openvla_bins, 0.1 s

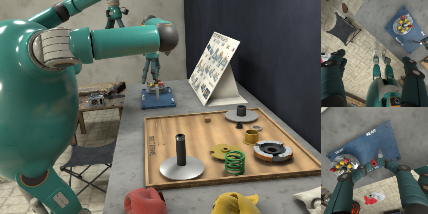R -25 -131 1321, 7 93 37, -33 37 -87, 54, tips 0 -13 146, 12 11 146, -12 103 128. L -211 -337 1440, 7 94 34, 66 21 -72, 126, tips 0 75 145, 12 -74 147, -12 -74 147. Base. Camera 441, -7 -94 -34

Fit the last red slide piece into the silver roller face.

121 121 144 129 129 128 104 128 128 128 128 128 128 128 128 128 128 128 128 128 128 128 255 128 128 128 128 128 128 128 128 128 128 128 128
